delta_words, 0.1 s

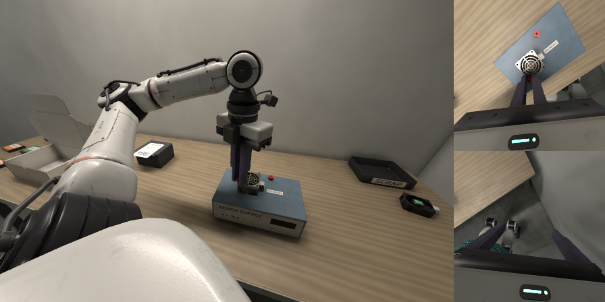R 449 95 -156, 0 100 0, 58 0 -81, 128. L 34 271 319, 0 100 0, 69 0 -73, 14. Base. Head 54 30. Camera 400, 0 50 86, 100 0 0

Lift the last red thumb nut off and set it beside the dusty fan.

R right 0 L near 1 ccw 27 close 14 B500500500
